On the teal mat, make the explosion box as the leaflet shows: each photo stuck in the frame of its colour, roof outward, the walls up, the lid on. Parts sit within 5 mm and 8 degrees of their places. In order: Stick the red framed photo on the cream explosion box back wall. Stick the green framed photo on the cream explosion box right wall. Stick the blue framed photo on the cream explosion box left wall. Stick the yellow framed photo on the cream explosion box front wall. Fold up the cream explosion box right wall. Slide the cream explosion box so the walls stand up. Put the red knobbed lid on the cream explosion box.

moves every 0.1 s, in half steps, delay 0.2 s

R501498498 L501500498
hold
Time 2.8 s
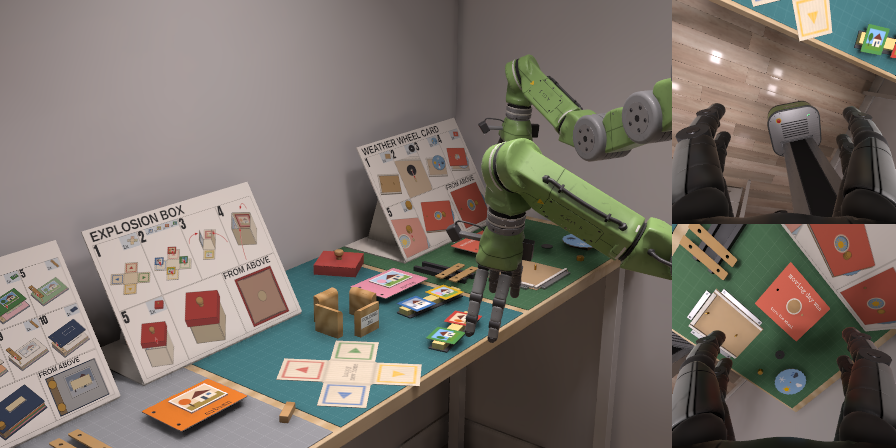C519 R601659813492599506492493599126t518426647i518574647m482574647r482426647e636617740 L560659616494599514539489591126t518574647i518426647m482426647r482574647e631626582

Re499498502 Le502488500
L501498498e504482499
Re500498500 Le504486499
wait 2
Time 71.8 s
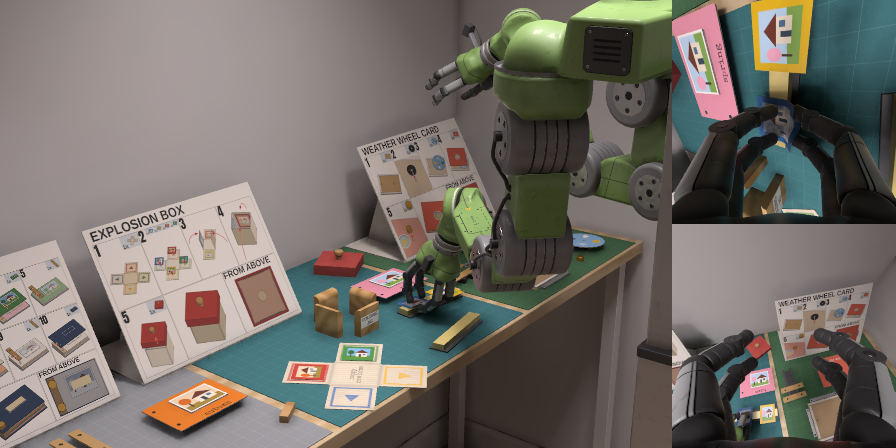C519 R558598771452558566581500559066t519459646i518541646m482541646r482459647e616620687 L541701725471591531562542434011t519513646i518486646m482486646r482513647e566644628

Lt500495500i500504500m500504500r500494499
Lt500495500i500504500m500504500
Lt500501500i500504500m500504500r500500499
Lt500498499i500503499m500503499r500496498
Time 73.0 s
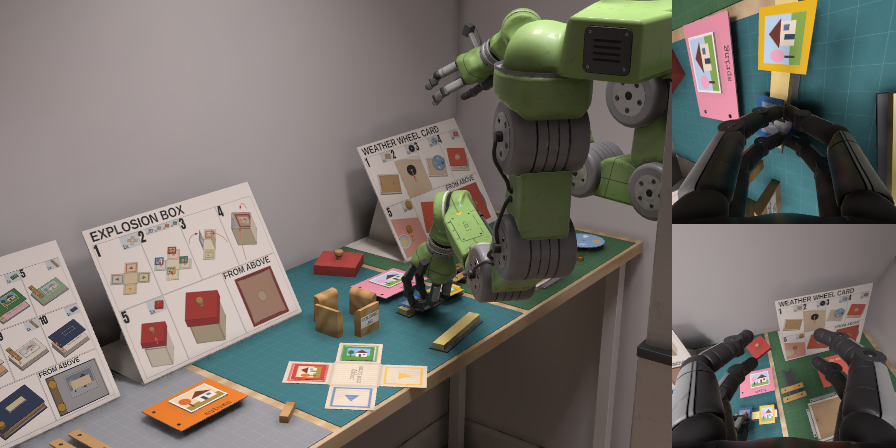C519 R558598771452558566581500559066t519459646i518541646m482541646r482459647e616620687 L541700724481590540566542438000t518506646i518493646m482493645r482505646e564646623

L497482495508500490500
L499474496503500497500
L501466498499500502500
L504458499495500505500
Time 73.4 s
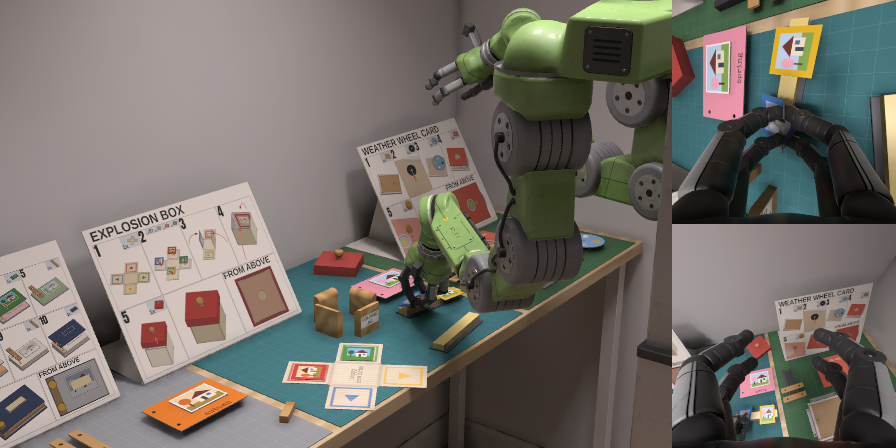C519 R558598771452558566581500559066t519459646i518541646m482541646r482459647e616620687 L540697724491587549571540442000t519505646i518493646m482493645r482505646e562647618

L502456500492500508500
L502460500492500508500
L502468500494500508500
L502482500
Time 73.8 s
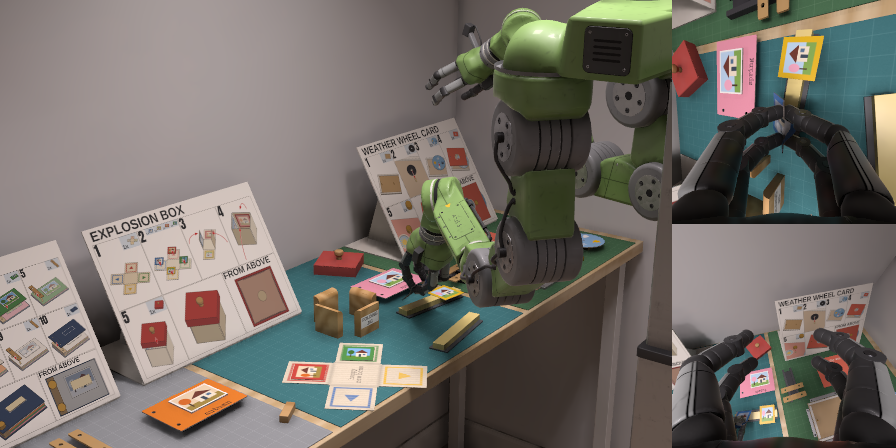C519 R559598771452558566581500559066t519459646i518541646m482541646r482459647e616620687 L541689724488587547570541441000t519505646i518493646m482493645r482505646e563645619

Le500510510
L500498498498500500500
hold
hold
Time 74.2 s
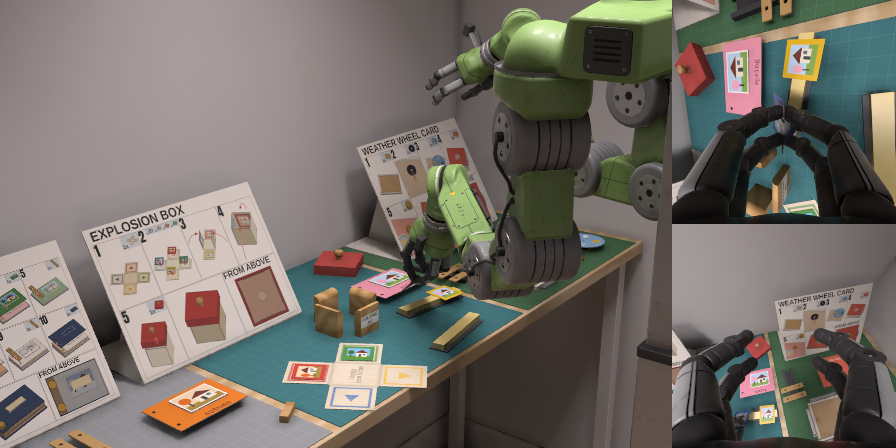C519 R559598771452558566581500559066t519459646i518541646m482541646r482459647e616620687 L541685724485588545568542440000t519505646i518493646m482493645r482505646e563644621

R499526488500494492500t500503500i500497500m500497500r500503499 L482480478
R497558480499488480500t500505500i500495500m500495500r500505499 L461460456
R495586472498480466500t500505500i500495500r500505500 L440440440
R492598469495472454500t500505500i500495500m500495500r500504500 L427430429e481498472
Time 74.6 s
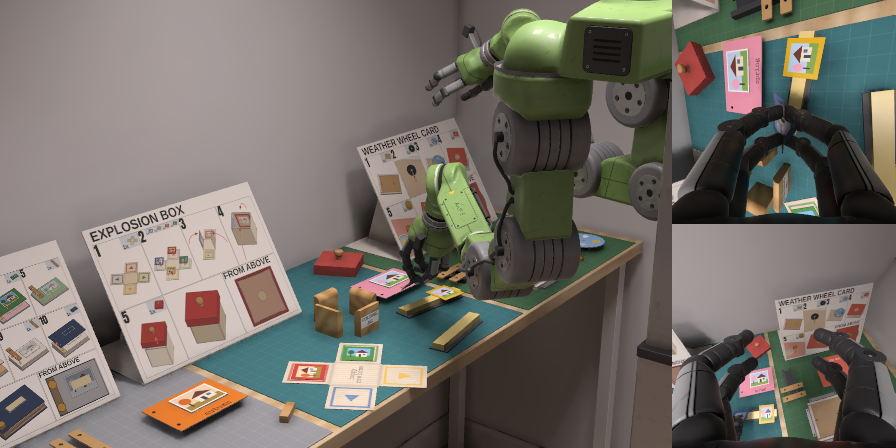C519 R558600770452559565580498560065t519459646i518541647m482541646r482460647e617621687 L539684723485589544568541439000t519505646i518493646m482493645r482505646e563644621

R492600469492464450500t500505499i500493499m500493499r500507499 L422426424
R493596473490462451500t500516497i500477495m500477495r500523495 L422426424500498500500
R496592476488458451500t500504500i500494500m500495500r500505500 L422422424501484498500
R496586476486456452500t500496501i500506501m500505501r500494501 L424422424503468497500
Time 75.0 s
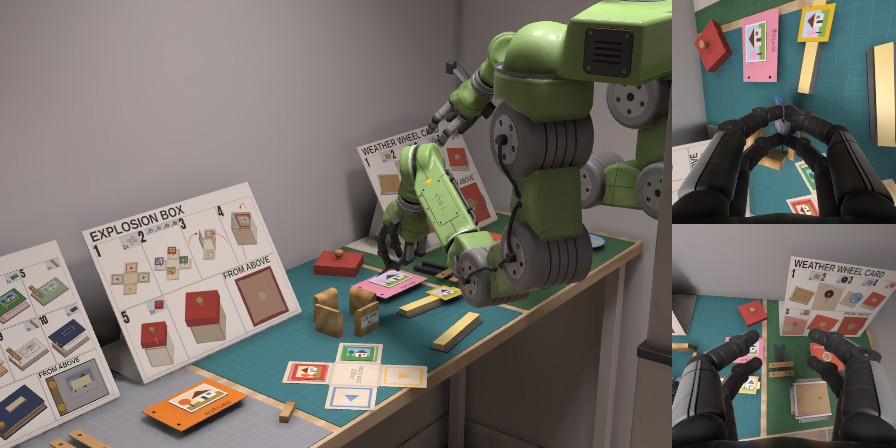C519 R557621764461575554563479575052t519466646i518534646m482534646r482466646e617624684 L525670709485588545568542440000t519505646i518493646m482493645r482505646e559643614

R494580477483456457500r500488503 L426424423507456496500
R494580477482454459500m500507501r500493501 L423424422512446497500
R494582477480452462500 L423424422516438496500
R494582477479450464500 L426424425517436496500
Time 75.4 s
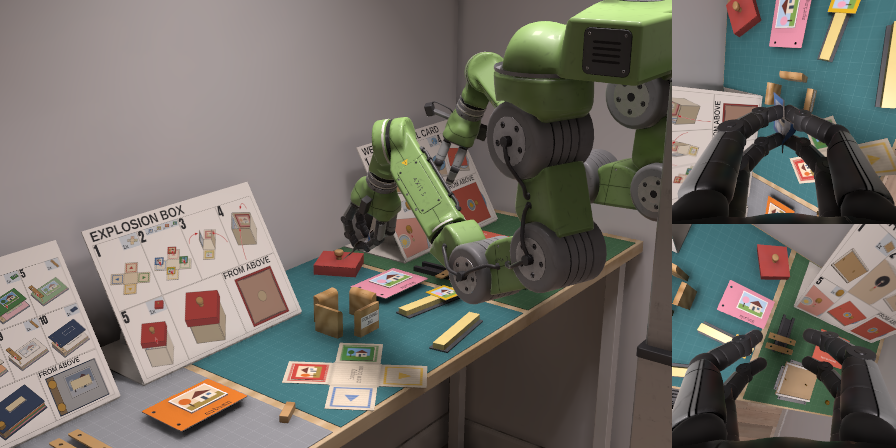C519 R556641759476591535526472592047t519468646i518531646m482531646r482469646e613623686 L508654694478587544579542456000t519505646i518493646m482493645r482505646e556639609

R494584477476450469500 L429428427522434497500
R494586477473448472500 L431430428526434498500
R494592477471448474500 L434432430530436497500
R494596475470450478500 L434432432533438498500
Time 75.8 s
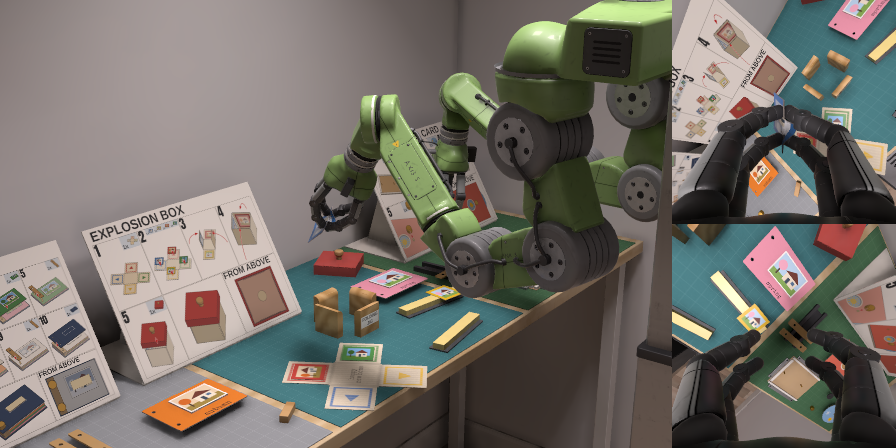C519 R555659754493599513484486598051t519467646i518534646m482534646r482466647e608623691 L491638678461582542591542502000t519505646i518493646m482493645r482505646e554634605

R495600472471454482500 L434432432535442500500
R495600472472458486500 L432430430539444499500
R496582476479468491500 L429428427541446500500
R498558484488480495500 L428426425539450501500
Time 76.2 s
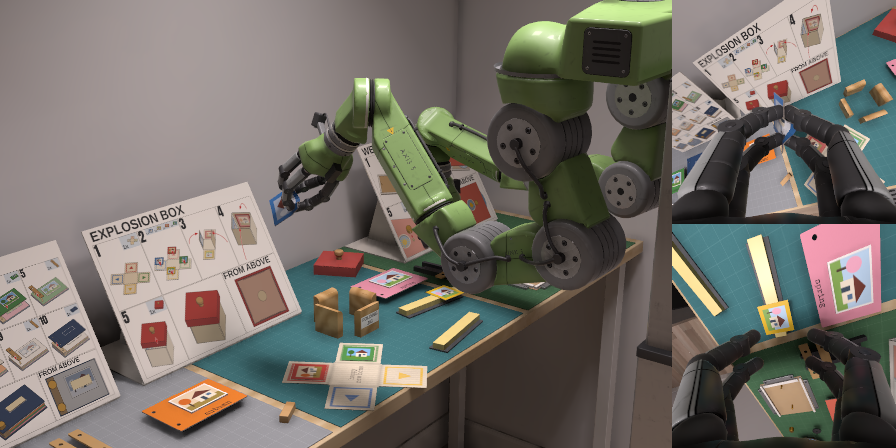C519 R554681748509599490449513585051t519467646i518534646m482534646r482466646e600624698 L476623664445573540580532551000t519505646i518493646m482493645r482505646e552631602

R500530490496492499500 L431428426537456501500
L434430430533464502500
Re498534500 L447442443523476503500e439500504
R502496500500500500500 L463458459515484503500
